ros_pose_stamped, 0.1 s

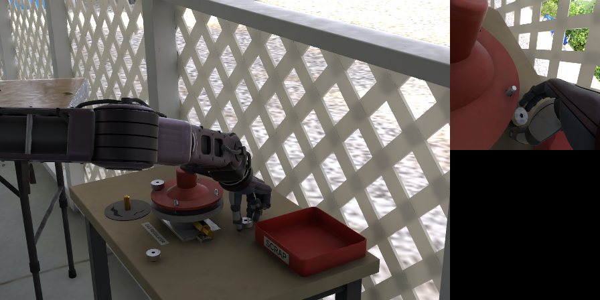R 570 -352 16, 0 -1 -100, 99 16 0, 35, tips 12 16 105, 20 63 105, 5 63 105, -8 33 55, -18 32 50. Base. Camera -300 -1114 613, 68 64 -36, 67 -74 -3
pose: {position: {x: 0.5701, y: -0.3524, z: 0.0163}, orientation: {x: 0.647, y: 0.763, z: -0.003, w: 0.003}}
gripper: {position: 0.0348}
thumb: {thumb_x: 0.0124, thumb_y: 0.0156, thumb_z: 0.1046}
index: {index_x: 0.0201, index_y: 0.0632, index_z: 0.1055}
middle: {middle_x: 0.0054, middle_y: 0.0629, middle_z: 0.1053}
ring: {ring_x: -0.0081, ring_y: 0.0334, ring_z: 0.0555}
little: {little_x: -0.0180, little_y: 0.0324, little_z: 0.0498}
base: {forward: 0.0000, left: 0.0000, turn_left: 0.000}

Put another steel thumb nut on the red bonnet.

pose: {position: {x: 0.5702, y: -0.3520, z: 0.0165}, orientation: {x: 0.647, y: 0.762, z: -0.003, w: 0.003}}
gripper: {position: 0.0287}
thumb: {thumb_x: 0.0124, thumb_y: 0.0216, thumb_z: 0.1046}
index: {index_x: 0.0201, index_y: 0.0582, index_z: 0.1055}
middle: {middle_x: 0.0054, middle_y: 0.0579, middle_z: 0.1053}
ring: {ring_x: -0.0082, ring_y: 0.0335, ring_z: 0.0556}
little: {little_x: -0.0178, little_y: 0.0325, little_z: 0.0498}
base: {forward: 0.0001, left: 0.0000, turn_left: 0.000}
